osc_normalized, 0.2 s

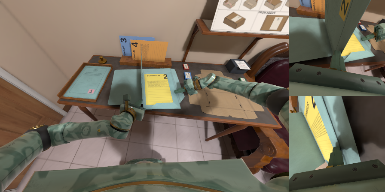R 556 -249 41, 17 75 -64, -13 -63 -77, 0. L 432 8 119, 80 -36 -49, -40 -92 1, 0. Base. Head -3 54. Camera 147 -3 573, 58 -3 -81, -5 -100 0

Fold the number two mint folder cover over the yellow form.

[0.000, 0.000, 0.000, 0.000, 0.000, 0.000, 1.00, -0.008, -0.244, -0.048, 0.000, 0.000, 0.000, 1.00, 0.000, 0.000, 0.000, 0.000, 0.000]
